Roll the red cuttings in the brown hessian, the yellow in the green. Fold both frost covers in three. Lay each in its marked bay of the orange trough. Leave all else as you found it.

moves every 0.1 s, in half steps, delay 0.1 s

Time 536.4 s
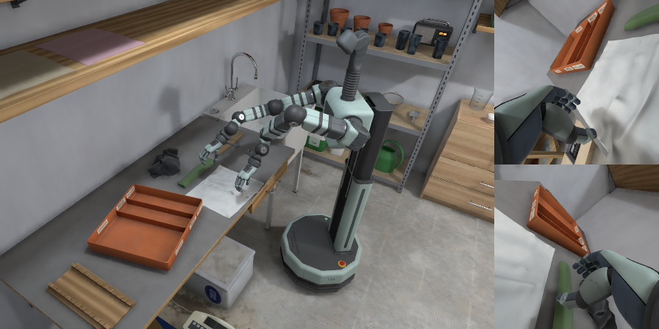C539 R464772593480597486423475441051t513508604i518571605m503571605r489572602e546727661 L505776558495600494567508574051t513492605i518429605m503429605r489428602e557679558

R532502542511486489500t500498500i500502500m500502500r500502500 L535498556501496496500t500502500i500498500m500498500r500498500
R532502542513486487500 L537498559501494496500e497508531
R532504542511486489500t500497500i500502500m500502500r500503500 L537498559504494496500t500502500i500498500m500498500r500498500e498508530
R531504540511486489500t500498500r500501500 L537498556504494496500
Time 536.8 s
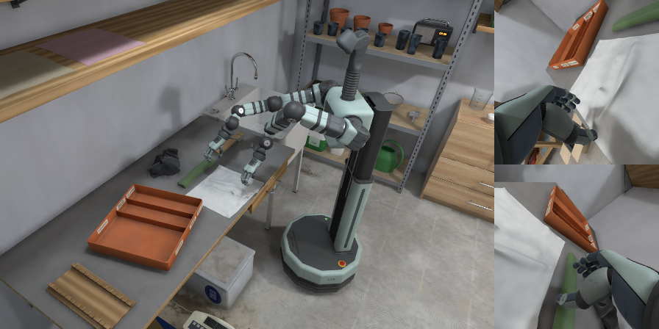C539 R469773601488599491428485432054t513506604i518573606m503573605r489573602e545726666 L511776569497600495564505577054t512494605i518427605m503427605r489427602e557679563

R531504537511488489500t500498500i500502500m500502500r500502500 L536498554501494496500t500502500i500498500m500498500r500498500
R529502536511488489500 L535498553501496496500t500502500
R526502530510490490500t500498500i500502500m500502500r500502500 L528500543503496497500t500502500m500498500r500498500
R518500521507492493500 L521498530503496497500i500499500
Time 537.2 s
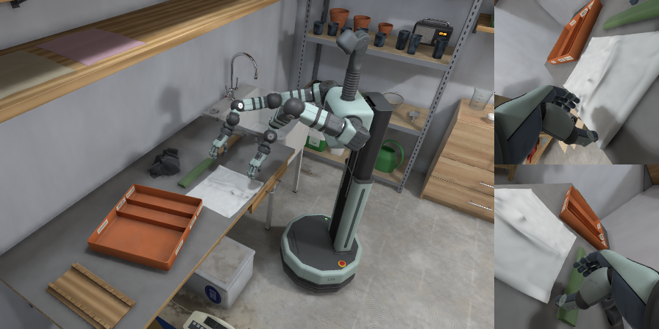C539 R476775611497600500434498425058t512504604i518575606m503575605r489575602e545723671 L519776582500600497561502579058t512496605i518425605m503425605r489425602e558679572

R511500509t500499500 L512500516
hold
hold
R503498500
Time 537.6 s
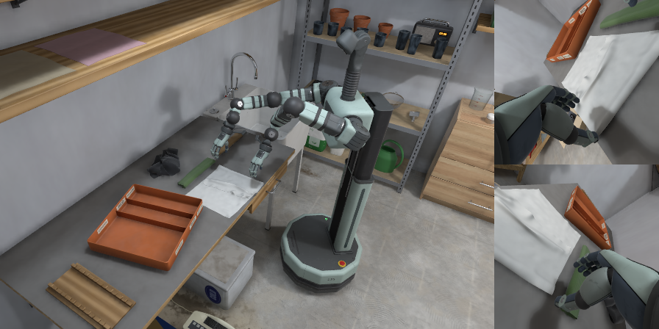C539 R477775612498600501436500423060t512503604i518575606m503576605r489576602e545723672 L520776584502600498560500580060t512497605i518425605m503424605r489424602e558680574

hold
hold
R504498499
hold
R503498497
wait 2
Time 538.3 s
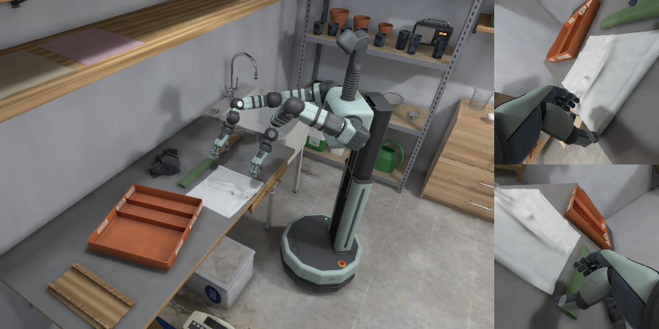C539 R476775612498600501436500423060t512503604i518576606m503576605r489576602e544723672 L520776584502600498560500580060t512497605i518425605m503424605r489424602e558680574

L503498500
B502502500
B507510500
B515520500
B523531500
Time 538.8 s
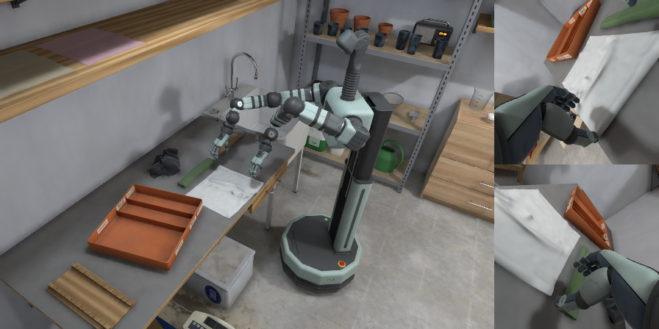C539 R476774611498600501436499423060t512503604i518575606m503576605r489576602e543722670 L520775583501600498560501580060t512497605i518425605m503424605r489424602e557679572

B530539500
B535545500
B537549500
R504498504 B538550499
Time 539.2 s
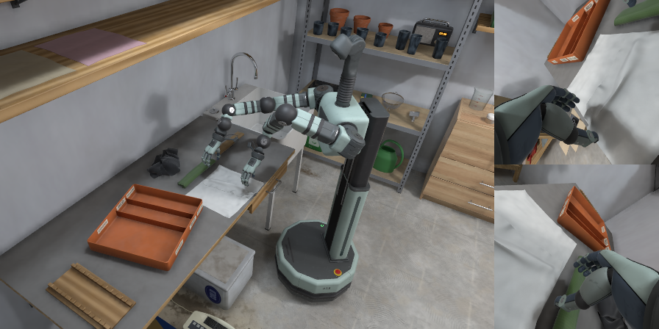C539 R465775593498600501436500423060t512503604i518576606m503576605r489576602e533722652 L508776565502600498560500580060t512497605i518425605m503424605r489424602e546680555

B537549499
B534545500
B529539500
B524531500
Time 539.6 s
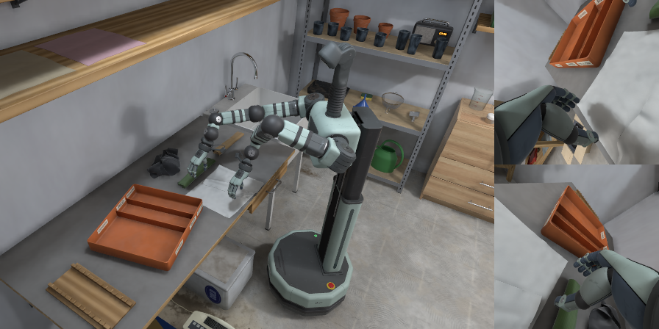C539 R451775571498600501436500423060t512503604i518576606m503576605r489576602e519723631 L494776543502600498560500580060t512497605i518425605m503424605r489424602e532679533

B517522500
B509512500
hold
hold
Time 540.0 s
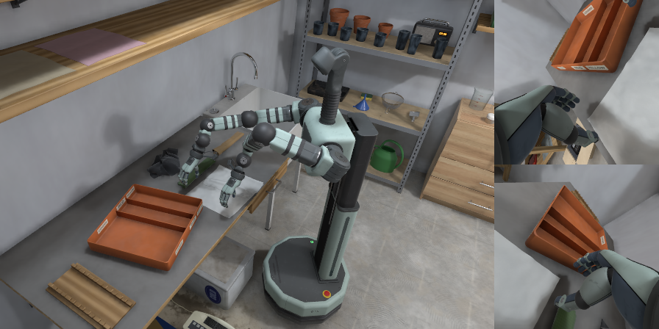C539 R443775559499600502436500423060t512503604i518576606m503576605r489576602e512723620 L487776531502600499560500580060t512497605i518425605m503424605r489424602e525679522

hold
hold
hold
hold
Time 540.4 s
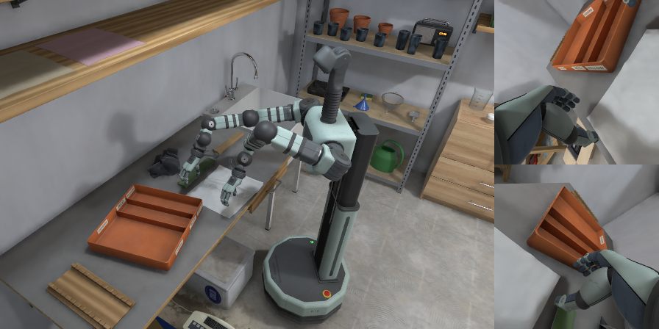C539 R444775561498600501436500424060t512503604i518576606m503576605r489576602e512723620 L488776533501600498560501580060t512497605i518425605m503424605r489424602e525680522

hold
hold
hold
hold
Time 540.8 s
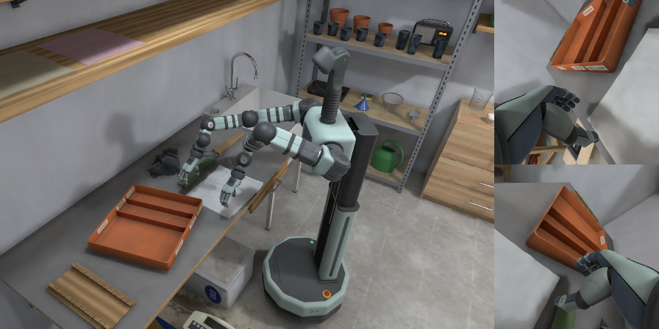C539 R444775560498600501436500423060t512503604i518576606m503576605r489576602e512723620 L488776532502600498560500580060t512497605i518425605m503424605r489424602e525679522

R503508497 L503508497
R503520494 L504516493
R504532493 L506524492
R503538492 L507530490
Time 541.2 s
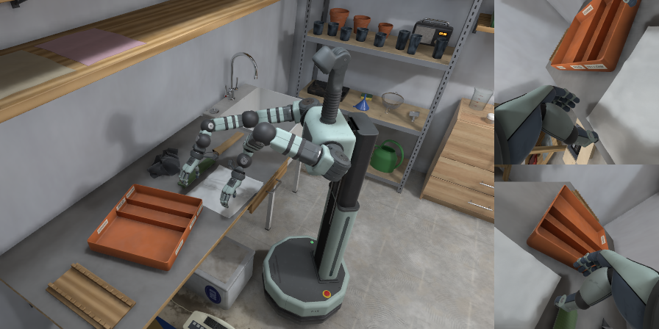C539 R444778560498600501436500423060t512503604i518576606m503576605r489576602e512724619 L488778532502600498560500580060t512497605i518425605m503424605r489424602e525682522

R503544492 L509534492
R504544493 L509536492501500501500
R504538496 L506532494
R503530497 L503526497
